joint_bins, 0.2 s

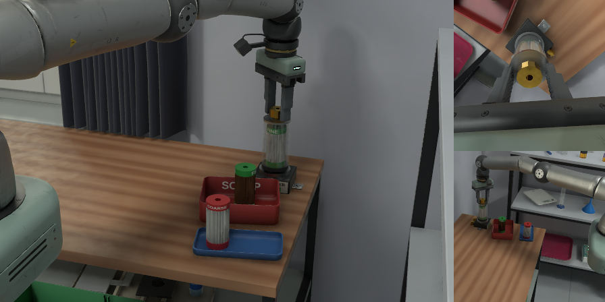R joints 20 84 10 19 -10 77 -154, 741 -238 867, 0 0 -100, 68 74 0, 44. Torso joints 579. Base. Camera -535 -497 1336, 88 25 -40, 28 -96 2

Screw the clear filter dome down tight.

128 128 128 128 128 128 127 9 128 128 128 128
